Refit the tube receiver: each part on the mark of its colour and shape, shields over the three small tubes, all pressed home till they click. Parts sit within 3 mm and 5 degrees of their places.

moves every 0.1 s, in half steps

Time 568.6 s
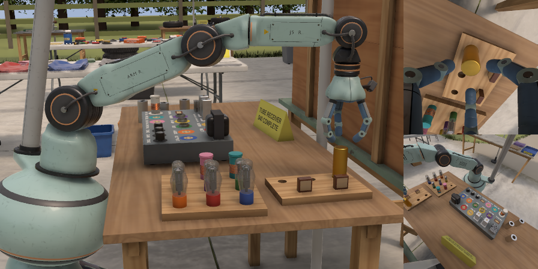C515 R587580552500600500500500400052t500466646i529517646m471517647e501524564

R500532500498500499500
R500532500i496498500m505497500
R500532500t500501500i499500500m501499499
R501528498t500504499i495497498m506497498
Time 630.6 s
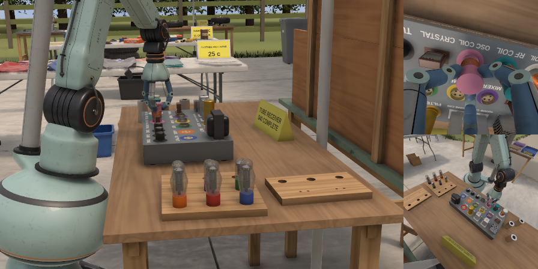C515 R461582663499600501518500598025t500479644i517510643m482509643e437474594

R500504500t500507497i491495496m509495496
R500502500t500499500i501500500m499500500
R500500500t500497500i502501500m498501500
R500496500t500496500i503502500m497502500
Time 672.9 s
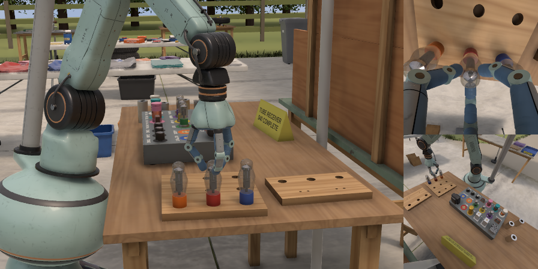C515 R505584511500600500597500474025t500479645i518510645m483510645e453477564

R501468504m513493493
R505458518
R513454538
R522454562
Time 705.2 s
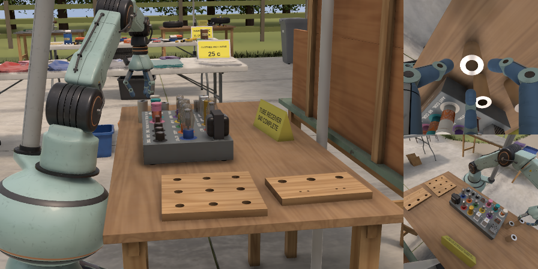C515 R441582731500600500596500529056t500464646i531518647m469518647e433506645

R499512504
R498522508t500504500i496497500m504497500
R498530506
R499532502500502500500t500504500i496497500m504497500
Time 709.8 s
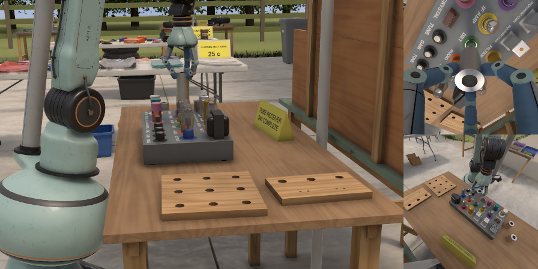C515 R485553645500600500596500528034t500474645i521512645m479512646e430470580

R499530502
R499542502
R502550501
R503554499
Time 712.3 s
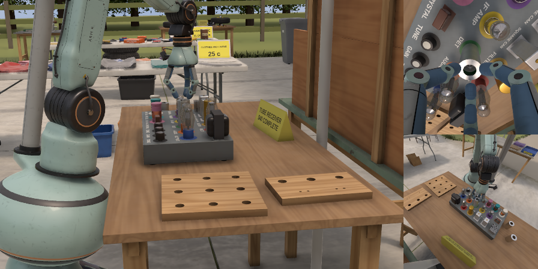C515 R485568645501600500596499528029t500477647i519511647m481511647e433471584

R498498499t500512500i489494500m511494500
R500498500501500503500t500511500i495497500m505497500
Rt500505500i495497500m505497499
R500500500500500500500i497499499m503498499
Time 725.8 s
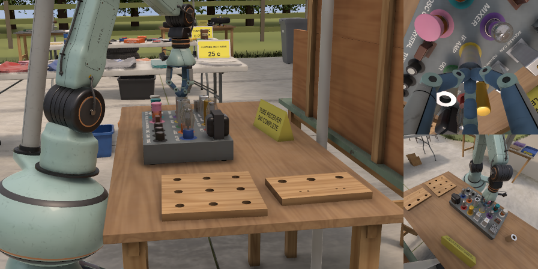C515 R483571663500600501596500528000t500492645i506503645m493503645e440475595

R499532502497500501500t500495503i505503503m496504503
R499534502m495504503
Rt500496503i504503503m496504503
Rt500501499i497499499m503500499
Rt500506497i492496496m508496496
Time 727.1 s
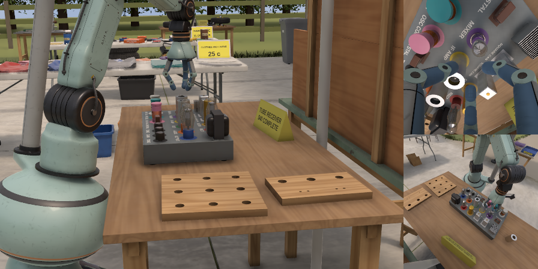C515 R482566676500600500596500529045t500469647i526515647m474515647e442477601

R499514602503496499500m492505500
R499520601503496499500
R498522604503494499500
R499522602
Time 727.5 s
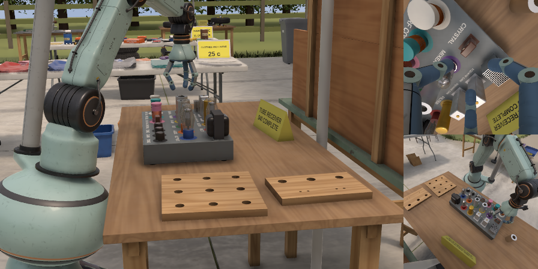C515 R482571699500600501594499533056t500464647i531518647m469518647e447487618

R499524601503496499500
R499526602504496499500
R499526601504496499500
R498528600503494499500
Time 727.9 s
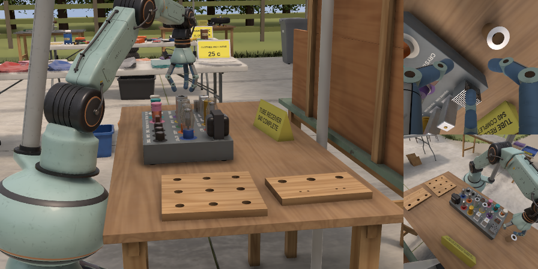C515 R482576721501600502593499536056t500464647i531518647m469518647e450503636

R499532594
R499530569503498499500
R501526544
R502514521502498501500
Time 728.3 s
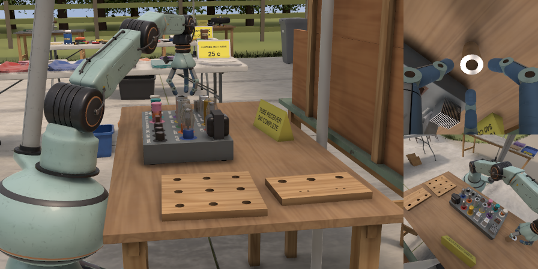C515 R482582734501600503593498537056t500464647i531518647m469518647e450523650

hold
hold
hold
R500512500503500499500
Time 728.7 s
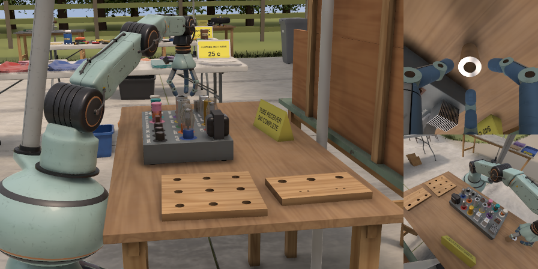C515 R482582734501600503592498538056t500464647i531518647m469518647e451525652

R500524500t500506500i495497500m504497500
R499530497501502498500
R500530500m504497500
R500528500t500502499i498499499
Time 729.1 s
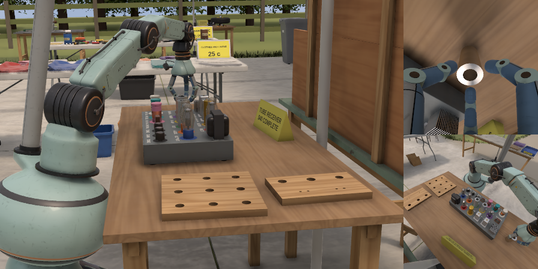C515 R482589734502600504593497537046t500470647i527515647m473515647e450523650

R500526500t500507498i493496498m508496498
R500516500t500501500i498499500m502499500
hold
Rt500497501i502501501
Rt500504500i496498500m504498500
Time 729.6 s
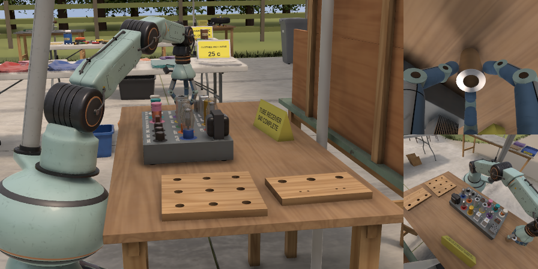C515 R482592734502600504593497537041t500472647i525514646m475514646e451523650

Rt500505500m504498500
Rt500505500m504498500
Rt500502499i497498499m503498499
Rt500507497i491494496m510494496
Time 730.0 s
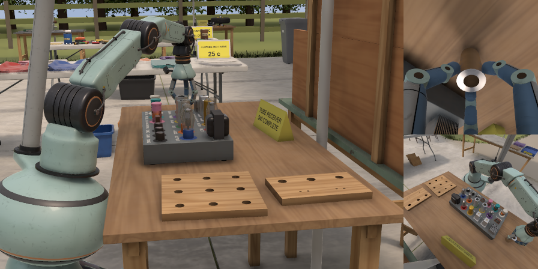C515 R482592734502600504593497537037t500474647i523514647m477513647e451523650

Rt500512494i484490492m516491492
Rt500513494i483490492m516490492
hold
Rm515491493
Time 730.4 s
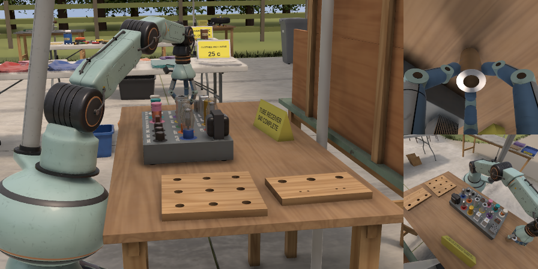C515 R482592734502600504593497537034t500475646i522513646m478512646e451523650

hold
hold
R501484498
R500464494
R499442477
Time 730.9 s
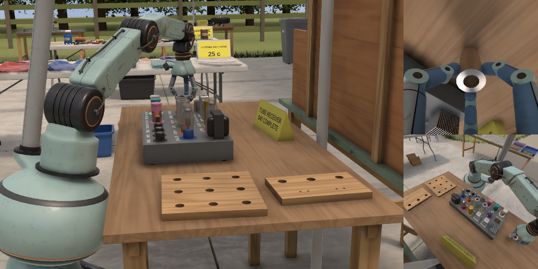C515 R482587733502600504593497537034t500475646i522513646m478512646e451522650

R499426456
R499422437
R498426426
R496434419
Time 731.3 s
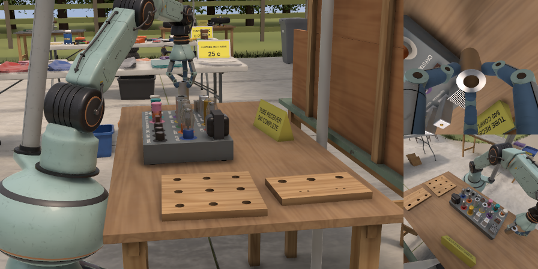C515 R481570719502600504593497537034t500475646i522513646m478512646e449504638

R497438417
R496440413
R498442413
R499446411
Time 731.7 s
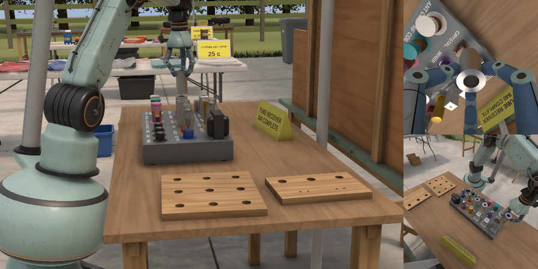C515 R481558700502600504593496537034t500475646i522513646m478512646e446488620

R497450411
R498462415
R498476426
R499498449
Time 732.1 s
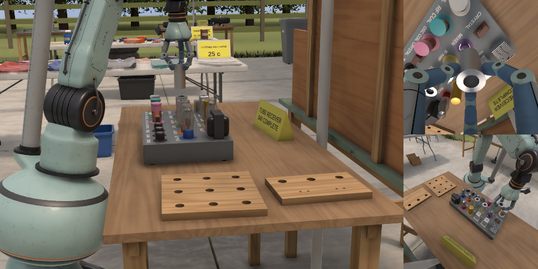C515 R480551683502600504593496537034t500475646i522513646m478512646e442478604

R500516473
R501516490
hold
hold
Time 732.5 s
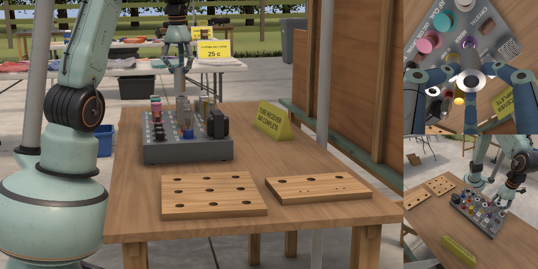C515 R480553681502600504593497537034t500475646i522513646m478512646e441477601

R499514502
R499530504498500499500
R499544504
R499550502
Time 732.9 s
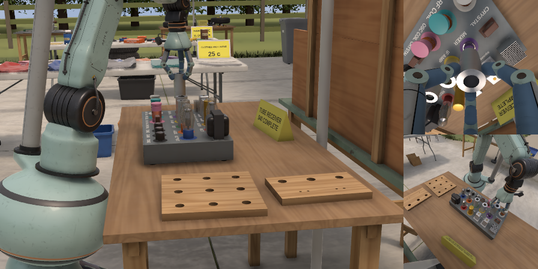C515 R480560681502600503593497537034t500475646i522513646m478512646e442478603

R500554500
R500552500
R500546500t500512496i485489493
R500538500
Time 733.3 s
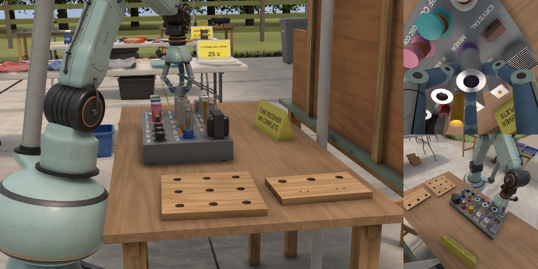C515 R480571681502600503593497537034t500475646i522512646m479512646e443479605

R500528500
R500518500
R500514500
R501516498
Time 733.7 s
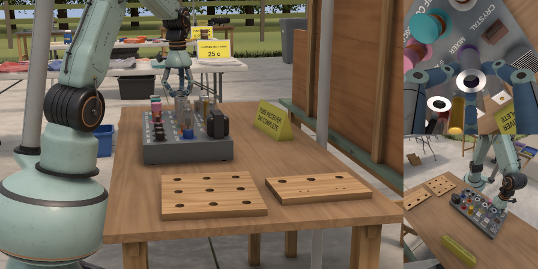C515 R480574682502600503593497537034t500475646i523512646m479512645e444480606

hold
R499514497i483491492
hold
hold
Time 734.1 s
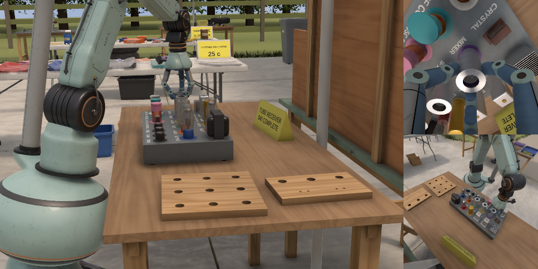C515 R480575681502600503593497537034t500475646i522512646m479512646e444480607

R499500502t500510497i488493495m511494496
R499498502t500503499i496497499m504498499
R500498500t500499500i501500500m500501500
R500496500t500497500i503501500m498502500
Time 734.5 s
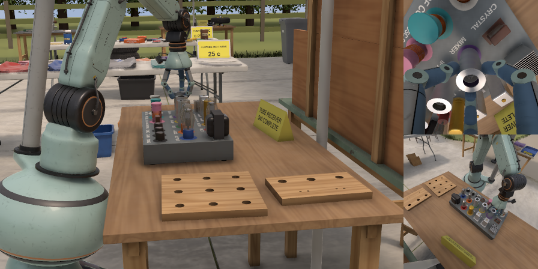C515 R480575681502600503593497537037t500473647i524513646m478513646e444480607

R500488500t500495500i504502500m496502500
R500478500t500494500i505503500m494503500
R500470500i504503500m495503500
R502470501t500507499i494498500m505497500
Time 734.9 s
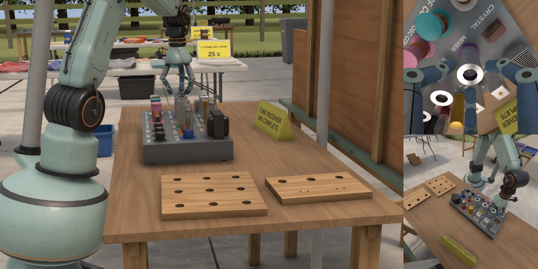C515 R480570681502600503593497537049t500467647i528516646m473516646e443479605

R502480501497500501500t500513499i490495500m510495500
R499490502497500503500t500513500i490494500
R499496502497500503500t500511500i490494500m510494500
R502498501497500503500t500511500i490494500m510494500
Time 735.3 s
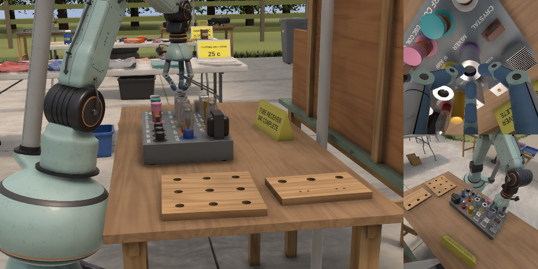C515 R480568681500600501593499537021t500483647i517509647m484509647e443479606

Rt500502499i497498499m503498499
R500500500t500506497i491495496m508495496
Rt500501500i498499499m502499499
Rt500506498i493496497m507496497
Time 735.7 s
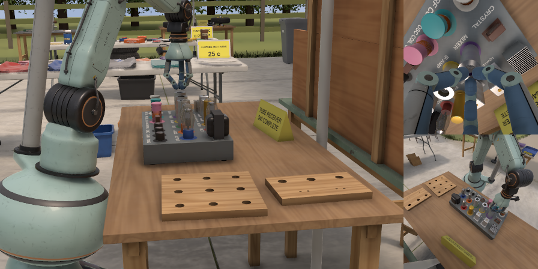C515 R480568681500600500593500537007t500488645i510505645m490505645e444480606

Rt500509497i489494495m510494495
R500502500t500501501i500500502m500500502
R500504500t500499501i500500501m500500501
R500504500t500498502i502502503m498502503
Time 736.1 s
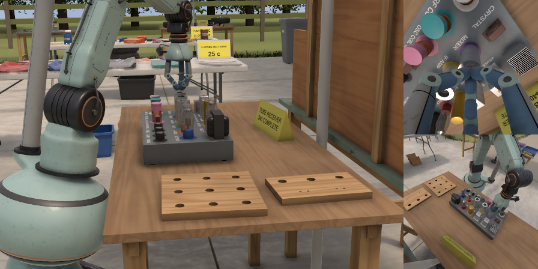C515 R480568681500600500593500537002t500490645i508504645m492504645e444480606

R500504500t500502499i497499499m502499499
R500506500t500498501i501501501m498501501
R500510500t500499501m499501501
R500512500
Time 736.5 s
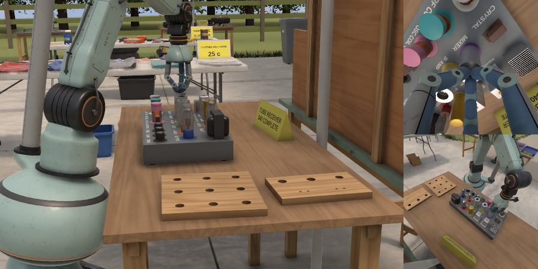C515 R480570681500600500593500537004t500490646i508505646m491505646e444480607

R500514500
R500518500
R502524501i502500501
R504526501
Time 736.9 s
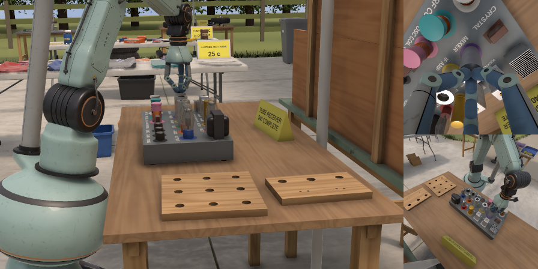C515 R480570681499600501593500537003t500491645i507505646m491506647e444480607

R504532501t500497502
R504538501i503500502m499499500
Rt500496503i504500502
Rt500498501i499497499m503497498
Rt500503499i493494495m509494494
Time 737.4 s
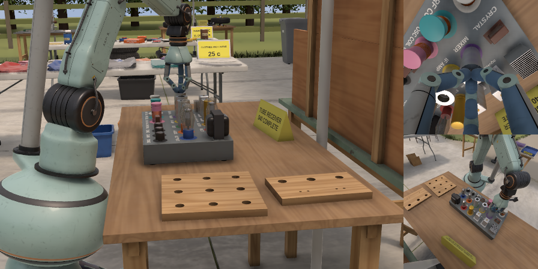C515 R479571681499600501593501537001t500492644i506505645m492505646e444480607

Rt500508497i487491492m515491491
R506530502i488492492m514492491
R508514502t500501500i495496496m507496495
R508492502t500494503i504501500m498501499
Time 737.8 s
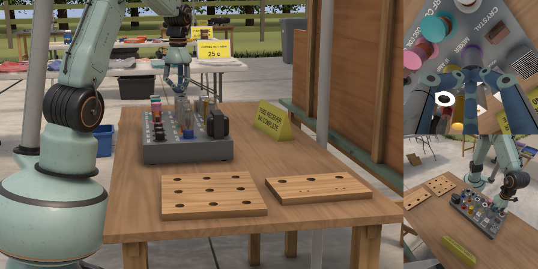C515 R479571681499600500593501537000t500493643i505503644m494503645e444480607

R508468502t500477504i520511502m481511502
R502440501t500466503i531518502m470518502
R498422499
R499414502t500484500
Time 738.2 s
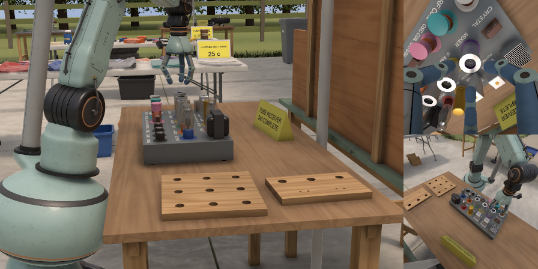C515 R480560681500600500593500537055t500462647i530517647m470517647e443479605

R502426501
R500444500
R500470500
R500490500
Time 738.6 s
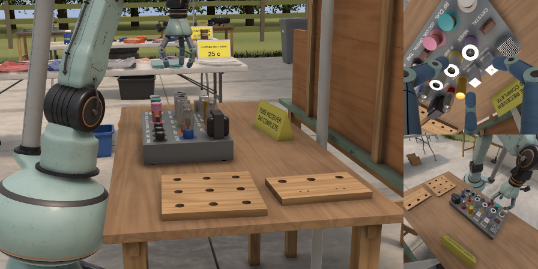C515 R480548681500600500593500537070t500457647i537521646m463521647e442478603

hold
hold
hold
hold
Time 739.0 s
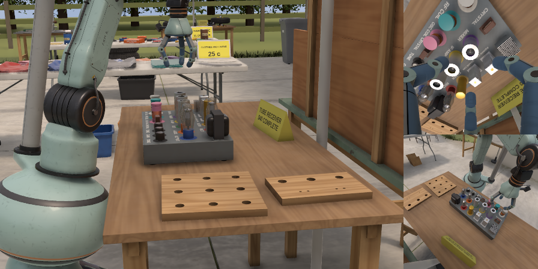C515 R480548681500600500593500537070t500457647i537521646m463521647e442478603

hold
hold
hold
hold
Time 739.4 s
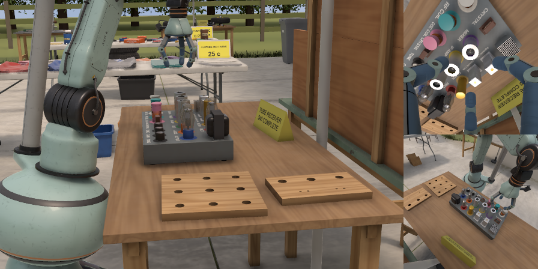C515 R480548681500600500593500537070t500457647i537521646m463521647e442478603

done
